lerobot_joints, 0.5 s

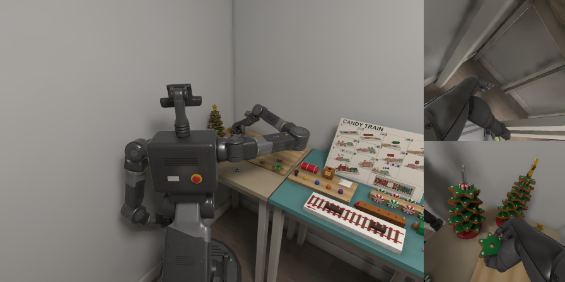R joints 85 72 -73 108 121 -68 -13, 402 -237 969, -32 25 -91, 62 78 0, 27, tips 15 16 124, 15 72 125, 7 44 70, -9 40 62, -21 39 56. L joints -12 13 -29 61 127 -39 -47, 180 0 494, -18 -96 -22, -94 10 33, 96, tips 15 12 123, 21 -106 124, 4 -106 125, -13 -107 122, -28 -104 102. Torso joints 239. Base. Camera -873 -218 1670, 87 9 -49, 7 -100 -6
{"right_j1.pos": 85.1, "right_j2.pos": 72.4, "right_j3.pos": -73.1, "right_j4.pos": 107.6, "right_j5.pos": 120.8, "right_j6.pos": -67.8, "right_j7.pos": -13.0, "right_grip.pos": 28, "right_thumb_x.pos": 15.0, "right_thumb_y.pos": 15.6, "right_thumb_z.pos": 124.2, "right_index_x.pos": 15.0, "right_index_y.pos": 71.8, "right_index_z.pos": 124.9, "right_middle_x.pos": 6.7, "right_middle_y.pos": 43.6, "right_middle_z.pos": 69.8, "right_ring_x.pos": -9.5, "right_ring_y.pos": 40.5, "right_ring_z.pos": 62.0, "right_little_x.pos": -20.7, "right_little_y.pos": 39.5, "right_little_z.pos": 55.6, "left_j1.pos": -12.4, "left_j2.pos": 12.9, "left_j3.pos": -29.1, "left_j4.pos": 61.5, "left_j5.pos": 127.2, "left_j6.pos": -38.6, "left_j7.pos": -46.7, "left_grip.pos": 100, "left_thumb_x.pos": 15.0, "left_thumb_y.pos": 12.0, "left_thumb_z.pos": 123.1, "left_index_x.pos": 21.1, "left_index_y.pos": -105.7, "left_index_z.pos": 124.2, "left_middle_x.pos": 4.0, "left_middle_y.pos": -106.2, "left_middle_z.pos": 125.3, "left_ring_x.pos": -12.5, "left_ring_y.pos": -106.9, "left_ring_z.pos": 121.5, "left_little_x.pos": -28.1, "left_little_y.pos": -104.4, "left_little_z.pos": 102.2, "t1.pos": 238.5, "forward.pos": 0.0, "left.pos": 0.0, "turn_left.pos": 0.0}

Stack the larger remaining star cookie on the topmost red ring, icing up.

{"right_j1.pos": 97.4, "right_j2.pos": 65.3, "right_j3.pos": -66.8, "right_j4.pos": 110.0, "right_j5.pos": 122.8, "right_j6.pos": -76.4, "right_j7.pos": 5.4, "right_grip.pos": 12, "right_thumb_x.pos": 17.2, "right_thumb_y.pos": 38.2, "right_thumb_z.pos": 120.2, "right_index_x.pos": 18.1, "right_index_y.pos": 50.9, "right_index_z.pos": 119.9, "right_middle_x.pos": 6.7, "right_middle_y.pos": 43.6, "right_middle_z.pos": 65.7, "right_ring_x.pos": -10.4, "right_ring_y.pos": 40.5, "right_ring_z.pos": 57.6, "right_little_x.pos": -20.6, "right_little_y.pos": 40.0, "right_little_z.pos": 52.5, "left_j1.pos": -12.2, "left_j2.pos": 12.6, "left_j3.pos": -28.9, "left_j4.pos": 60.6, "left_j5.pos": 127.3, "left_j6.pos": -38.9, "left_j7.pos": -47.2, "left_grip.pos": 100, "left_thumb_x.pos": 15.0, "left_thumb_y.pos": 11.9, "left_thumb_z.pos": 123.1, "left_index_x.pos": 21.1, "left_index_y.pos": -105.6, "left_index_z.pos": 124.2, "left_middle_x.pos": 3.9, "left_middle_y.pos": -106.2, "left_middle_z.pos": 125.3, "left_ring_x.pos": -12.6, "left_ring_y.pos": -106.9, "left_ring_z.pos": 121.5, "left_little_x.pos": -28.2, "left_little_y.pos": -104.3, "left_little_z.pos": 102.2, "t1.pos": 240.5, "forward.pos": 0.0, "left.pos": 0.1, "turn_left.pos": 0.0}
